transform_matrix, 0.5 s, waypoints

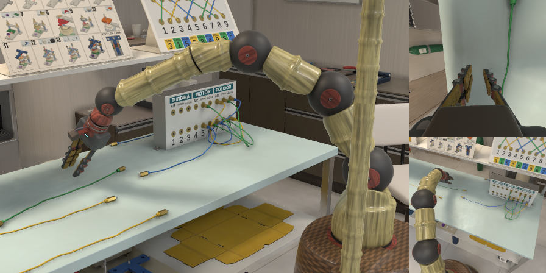R 811 355 873, 57 8 -82, -81 -9 -58, 28. Base. Camera -499 1280 1467, 62 -73 -30, -76 -65 0
matrix: 0.126 -0.810 0.573 0.811 -0.992 -0.094 0.085 0.355 -0.015 -0.579 -0.815 0.873; gripper: 0.028
base: 0.000 0.000 0.000

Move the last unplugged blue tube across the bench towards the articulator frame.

matrix: -0.032 -0.805 0.592 0.906 -0.999 0.031 -0.012 0.172 -0.009 -0.592 -0.806 0.873; gripper: 0.027
